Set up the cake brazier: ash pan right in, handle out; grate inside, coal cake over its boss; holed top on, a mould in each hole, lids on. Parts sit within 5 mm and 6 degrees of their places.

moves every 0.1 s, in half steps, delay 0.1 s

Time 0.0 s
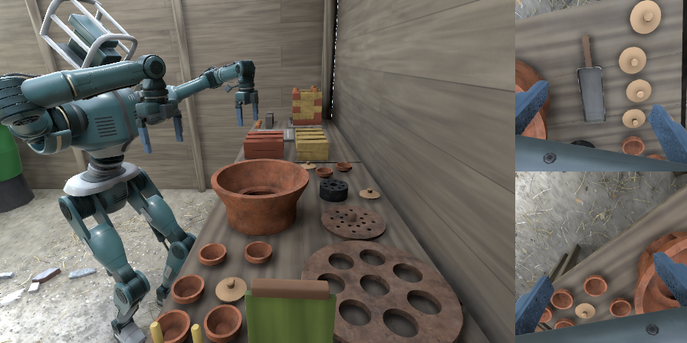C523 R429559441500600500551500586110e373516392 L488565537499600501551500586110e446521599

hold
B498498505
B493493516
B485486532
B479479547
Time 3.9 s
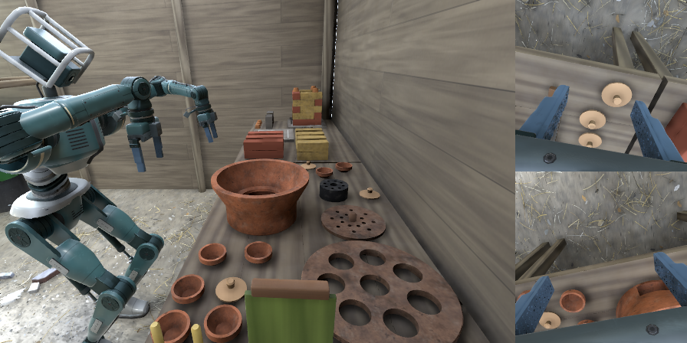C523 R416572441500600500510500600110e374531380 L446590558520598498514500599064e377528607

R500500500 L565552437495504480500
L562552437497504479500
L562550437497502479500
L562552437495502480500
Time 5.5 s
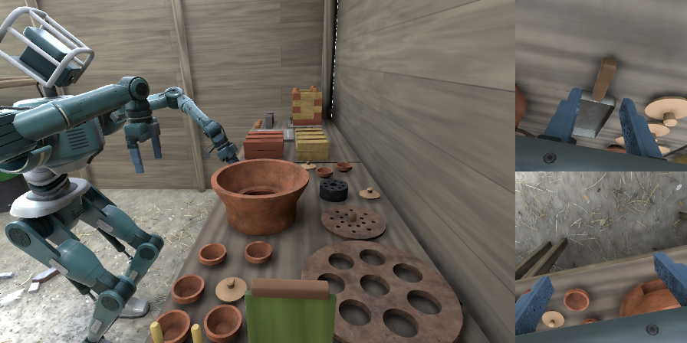C523 R416572437500600500510500600110e371531378 L476620530549587489521500598042e400541583

R492500439e460502469 L514552498500502500500
R493498452 L510540499500502500460
R497500473500502500500 L506522500499500499460
L501510499499500499461
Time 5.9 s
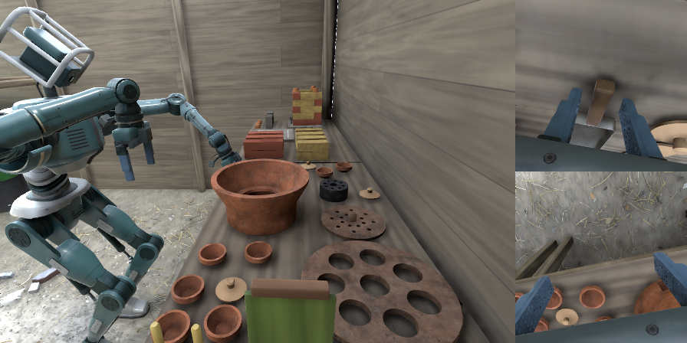C523 R415572425500600500510500600110e364533371 L479631530548587488523500597039e402548580

R500500500500500500500 L500502500
hold
hold
L499498501
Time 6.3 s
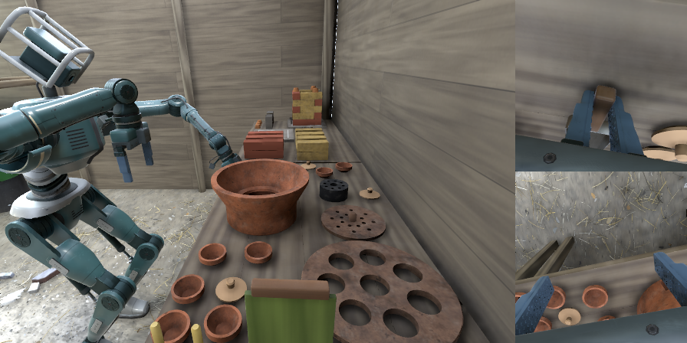C523 R415572424500600500510500599110e363533370 L479632530549586488523501597017e402549580

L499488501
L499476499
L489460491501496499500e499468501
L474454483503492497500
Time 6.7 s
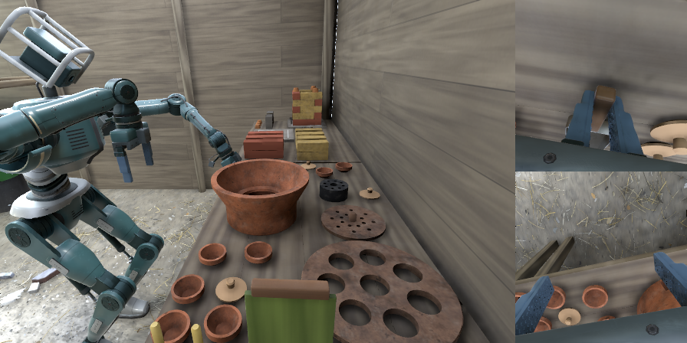C523 R415572424500600500510500599110e363533370 L479629530548587488523501597017e402548580

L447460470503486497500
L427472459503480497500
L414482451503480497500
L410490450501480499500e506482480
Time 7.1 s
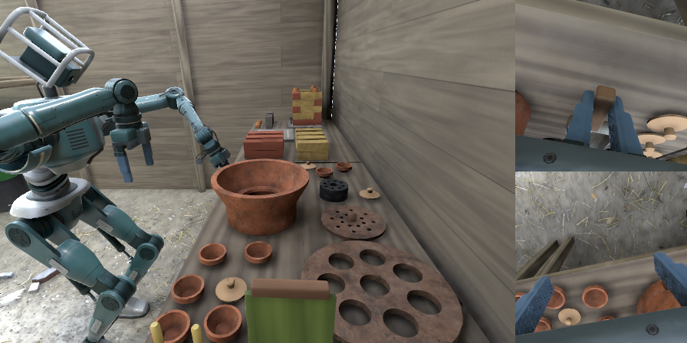C523 R415572424500600500510500599110e363533370 L466621523551586497510497599017e401540581

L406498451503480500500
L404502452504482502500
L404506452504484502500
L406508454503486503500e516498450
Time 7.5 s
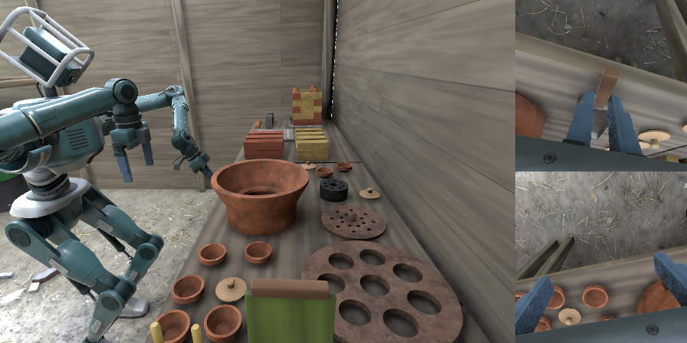C523 R415572424500600500510500599110e363533371 L446620512551586506497495600012e404538575

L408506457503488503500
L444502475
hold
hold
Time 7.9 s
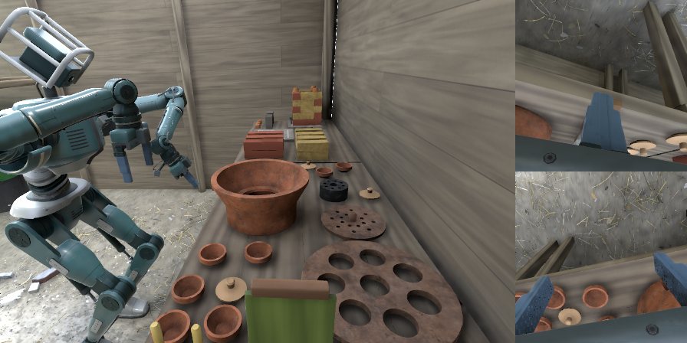C523 R415572424500600500510500599110e363533371 L431621505550586511490493599000e407538565

hold
L506474503
L517452509499502499540
L546456526494506500540
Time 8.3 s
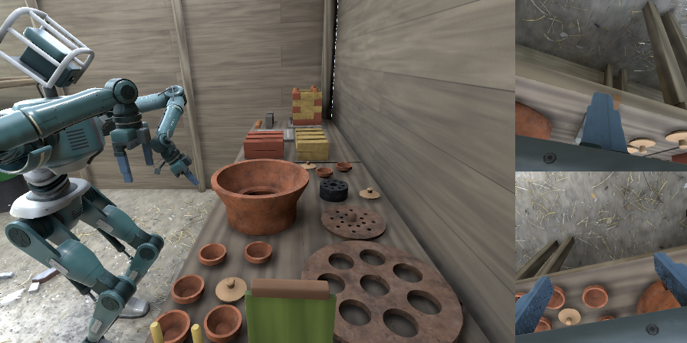C523 R415572424500600500510500599110e363533371 L432618505550586511490493599000e406537566

L571476541491510502540
L575498543492508500533e481502553
L560510535493506498500e487508533
L535510520497504500500e494504517
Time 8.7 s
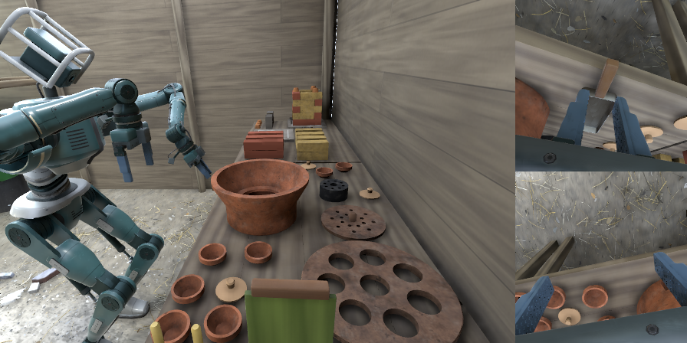C523 R415572424500600500510500599110e363533371 L446614513550586503496499600032e402535577

Le498502504
hold
hold
L503526500500502500500
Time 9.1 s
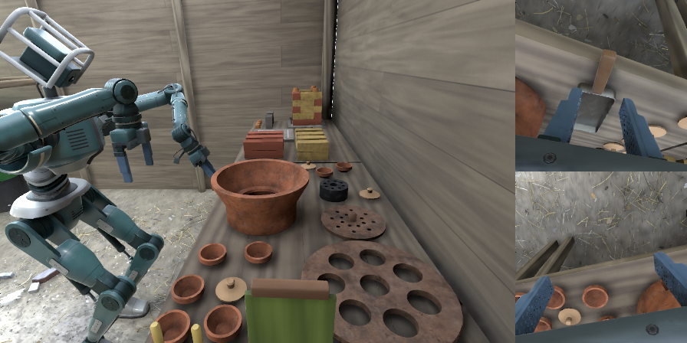C523 R415572424500600500510500599110e363533371 L448615515550587502497500600042e401536579

L507550502
L508564503500502500500
L510562502
L508554500e508526488
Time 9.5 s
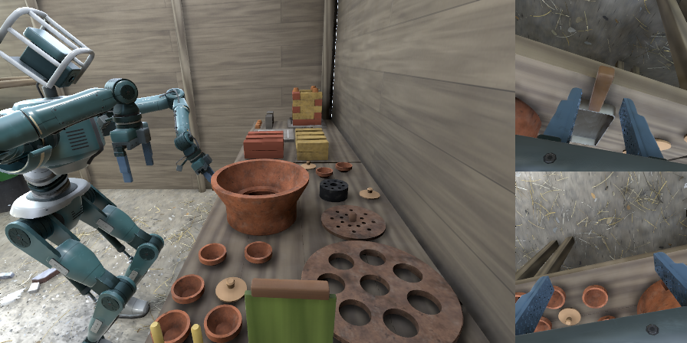C523 R415572424500600500510500599110e363533371 L450625515550587501499500600042e403541578

L507540499499500499460
L504522499500500500460
L501510499499500501460
hold
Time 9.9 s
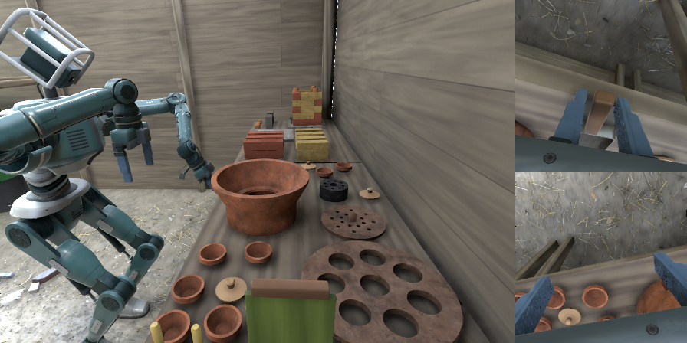C523 R415572424500600500510500599110e363533371 L451633515550587501499500600026e404546576

hold
hold
L500498500
L500492500
L500482500
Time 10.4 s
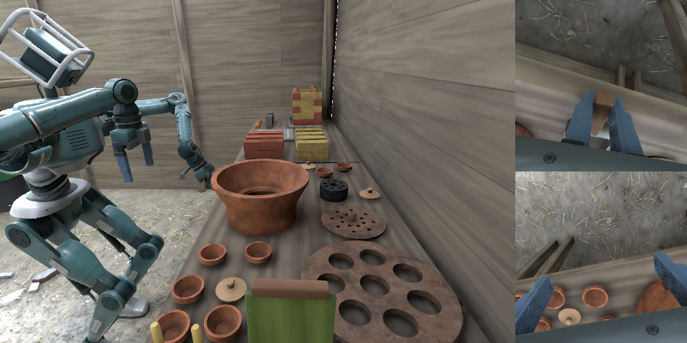C523 R415572424500600500510500599110e363533371 L451633515550587500499500600017e404546576

L496470498
L493464495
L494474497
hold
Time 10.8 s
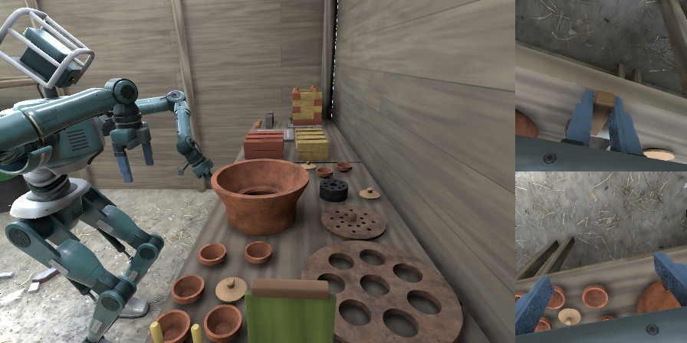C523 R415572424500600500510500599110e363533371 L450628515549587500499500600017e403543577

hold
hold
L481492491500500497500
L460486480501498499500e503488492
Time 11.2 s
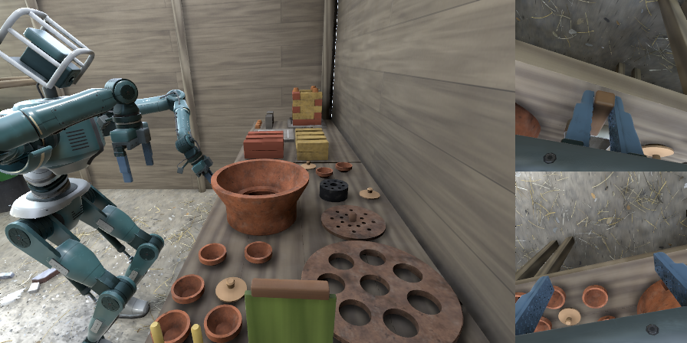C523 R415572424500600500510500599110e363533371 L450626515550587501498500600017e403543578

L440484468501496499500e508486476
L426488462503494500500e513492461
L413494456504492502500e516500450
L407496453504490502500e518504440
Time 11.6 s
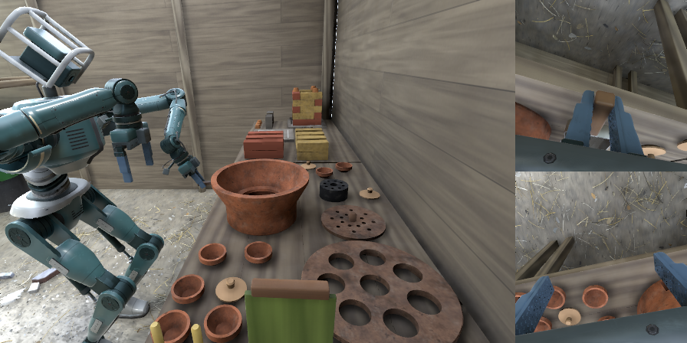C523 R415572424500600500510500599110e363533370 L436623507550587504495499600017e405541573

L404500450507492502500e518508426
L406500448508494500500e516512414
L406504445507498502500e511518408
L409504443507502502500e505516405
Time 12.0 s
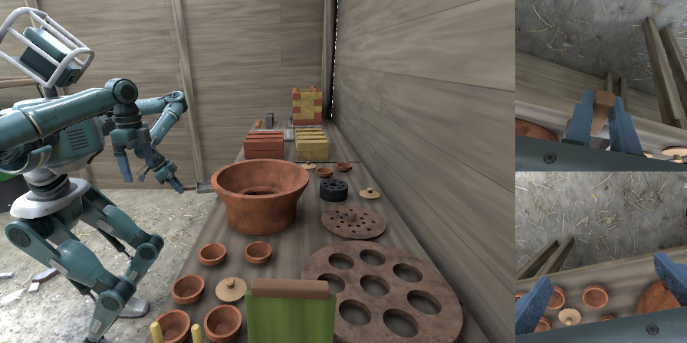C523 R415572424500600500510500599110e363533371 L415623496548587511489493599017e409542557

L418502435503510500500e499518408
L427502424499518499500e494516411
L448504414492524497500e490514425
L472508417486526497500e491514449
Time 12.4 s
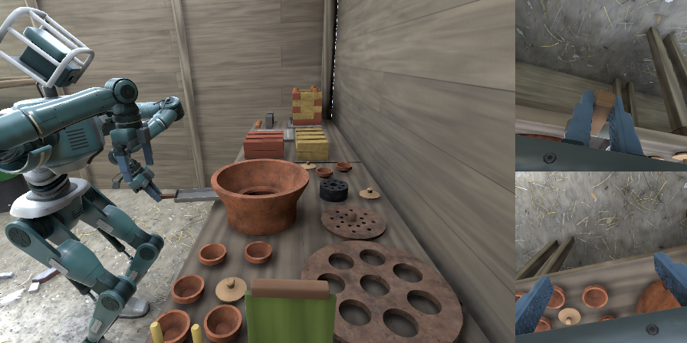C523 R415572424500600500510500599110e363533371 L398624481549587508498492600017e409546537

L502514438487520498500e497508479
L523518465493512498500e500508497
L519512485
hold
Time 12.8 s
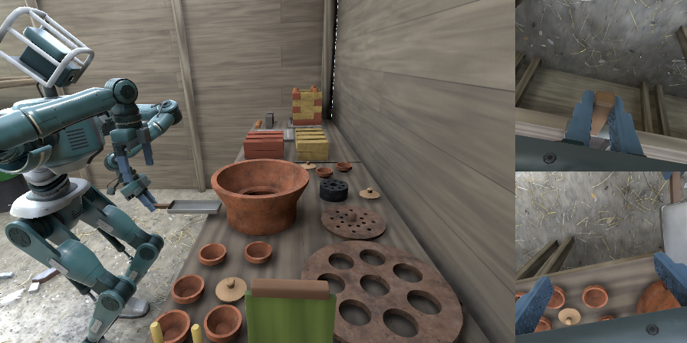C523 R415572424500600500510500599110e363533371 L399627469550586495510499599017e408549530

L503498500
hold
hold
L500500500
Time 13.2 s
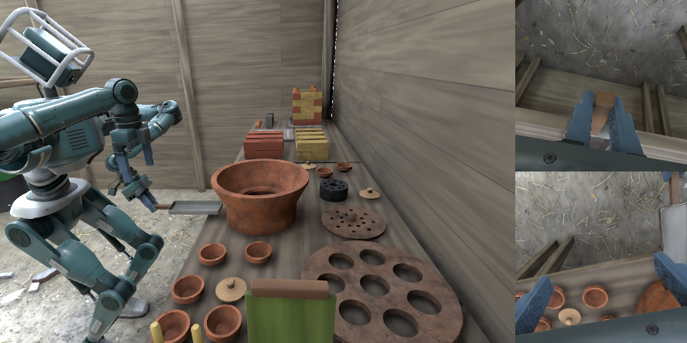C523 R415572424500600500510500599110e363533371 L400627469550586495510499599017e408549531

L504500502499500499500
L511502503
L525502504
L543500499499498499500
L558498495
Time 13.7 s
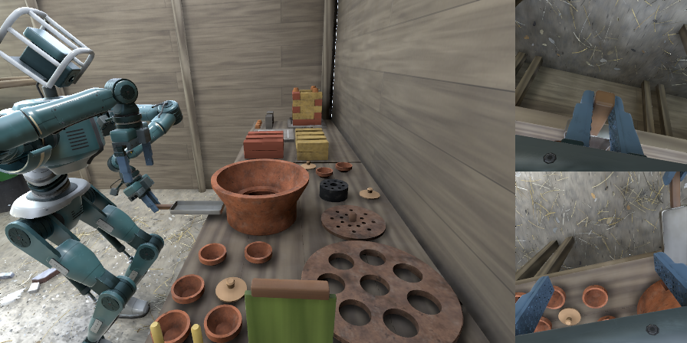C523 R415572424500600500510500599110e363533371 L402628470550586495510500599017e408549532

L568498491e502490514
L578498490e502492514
L584498491e502496514
L587500491e501500507
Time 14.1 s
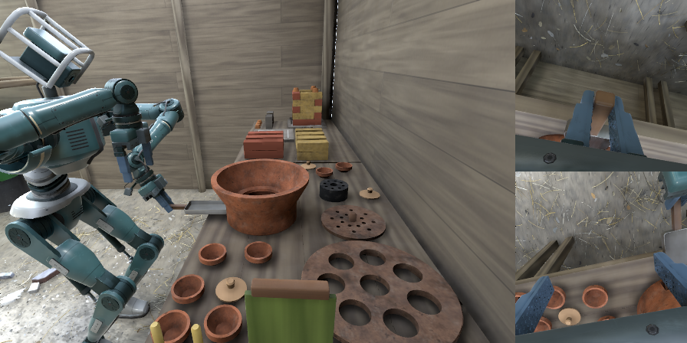C523 R415572424500600500510500599110e363533371 L417628468550586495510500600017e409548536

L590502491500500497500e500502500
L587502491e500504500
L580500492
L572500493
